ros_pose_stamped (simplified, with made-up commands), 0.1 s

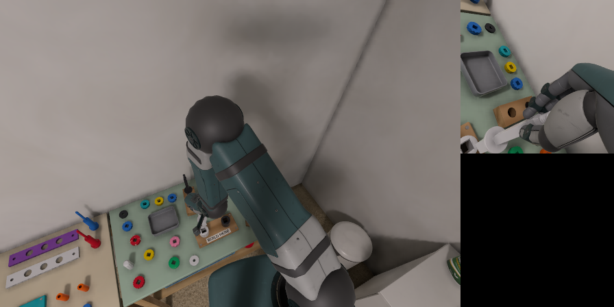R 408 244 239, 7 -7 -100, 75 66 0, 7, tips 16 35 124, 23 56 125, 6 57 125. Base. Camera 14 164 1071, 62 -8 -78, -12 -99 0
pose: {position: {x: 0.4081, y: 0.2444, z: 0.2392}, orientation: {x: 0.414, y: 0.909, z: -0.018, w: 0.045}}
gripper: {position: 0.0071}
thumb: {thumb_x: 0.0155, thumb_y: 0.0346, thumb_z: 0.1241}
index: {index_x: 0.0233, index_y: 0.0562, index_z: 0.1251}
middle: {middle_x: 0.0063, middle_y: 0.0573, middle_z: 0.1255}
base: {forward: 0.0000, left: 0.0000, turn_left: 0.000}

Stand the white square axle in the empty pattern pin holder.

pose: {position: {x: 0.3985, y: 0.2404, z: 0.2248}, orientation: {x: 0.411, y: 0.910, z: -0.019, w: 0.045}}
gripper: {position: 0.0000}
thumb: {thumb_x: 0.0152, thumb_y: 0.0432, thumb_z: 0.1216}
index: {index_x: 0.0229, index_y: 0.0545, index_z: 0.1245}
middle: {middle_x: 0.0060, middle_y: 0.0514, middle_z: 0.1227}
base: {forward: 0.0000, left: 0.0000, turn_left: -0.001}
